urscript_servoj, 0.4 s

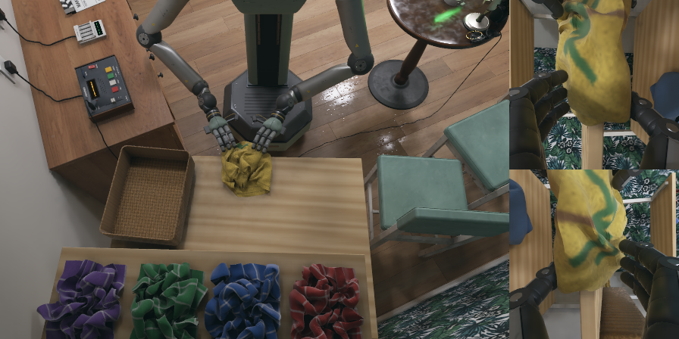R joints 20 49 -74 100 40 -4 45, 586 -154 742, 90 42 -7, 7 3 100, 69, tips 0 -47 145, 23 38 147, 0 40 147, -23 41 147. L joints 40 25 -104 90 57 -24 44, 587 -29 735, 90 -43 -10, -9 4 -100, 70, tips 0 47 145, 23 -39 147, 0 -40 147, -23 -39 147. Torso joints 633. Base. Camera 1183 -5 2008, -38 -3 -93, -2 100 -3
servoj([0.3513, 0.8552, -1.2892, 1.7427, 0.6900, -0.0620, 0.7823]) # right
rq_move(115) # right
set_thumb([0.000, -0.047, 0.145]) # right
set_index([0.023, 0.038, 0.147]) # right
set_middle([0.000, 0.040, 0.147]) # right
set_ring([-0.023, 0.041, 0.147]) # right
servoj([0.7030, 0.4416, -1.8075, 1.5730, 0.9914, -0.4207, 0.7673]) # left
rq_move(114) # left
set_thumb([0.000, 0.047, 0.145]) # left
set_index([0.023, -0.039, 0.147]) # left
set_middle([0.000, -0.040, 0.147]) # left
set_ring([-0.023, -0.039, 0.147]) # left
set_torso([0.633])
set_base([0.000, 0.000, 0.0000])

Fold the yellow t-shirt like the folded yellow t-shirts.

servoj([0.3483, 0.8629, -1.2880, 1.7559, 0.6916, -0.0658, 0.7791]) # right
rq_move(142) # right
set_thumb([0.000, -0.040, 0.145]) # right
set_index([0.023, 0.030, 0.147]) # right
set_middle([0.000, 0.032, 0.147]) # right
set_ring([-0.023, 0.034, 0.147]) # right
servoj([0.7031, 0.4461, -1.8065, 1.5875, 0.9944, -0.4251, 0.7574]) # left
rq_move(141) # left
set_thumb([0.000, 0.040, 0.145]) # left
set_index([0.023, -0.032, 0.147]) # left
set_middle([0.000, -0.033, 0.147]) # left
set_ring([-0.023, -0.031, 0.147]) # left
